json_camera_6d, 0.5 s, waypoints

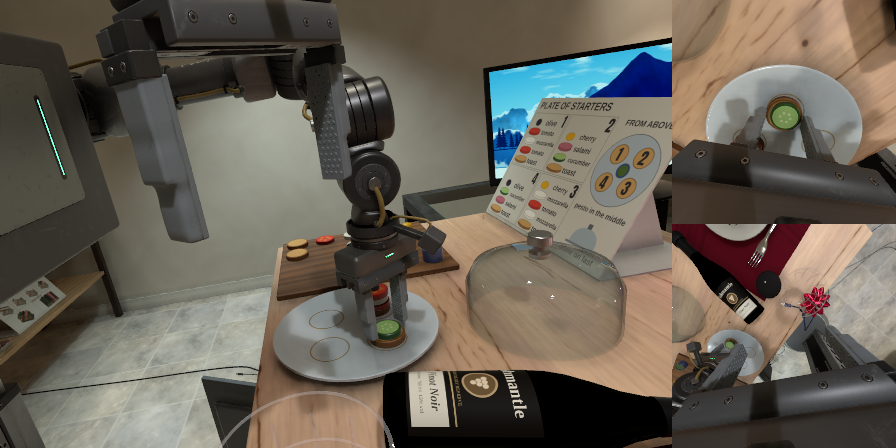R -37 -24 240, 15 94 30, -60 33 -73, 110. L 70 137 578, 15 94 30, -78 30 -55, 49. Base. Camera 349, -15 -94 -30
{"right": {"position": [-0.037, -0.024, 0.240], "rotation": [0.787, 0.070, -0.613, -0.598, 0.330, -0.731], "gripper": 0.110}, "left": {"position": [0.070, 0.137, 0.578], "rotation": [0.612, 0.149, -0.776, -0.776, 0.301, -0.554], "gripper": 0.049}, "base": [0.000, 0.000, 0.000]}

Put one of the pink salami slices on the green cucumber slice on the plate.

{"right": {"position": [-0.037, -0.024, 0.240], "rotation": [0.787, 0.069, -0.613, -0.598, 0.330, -0.731], "gripper": 0.110}, "left": {"position": [0.070, 0.069, 0.629], "rotation": [0.612, 0.148, -0.777, -0.776, 0.302, -0.554], "gripper": 0.054}, "base": [0.000, 0.000, 0.000]}
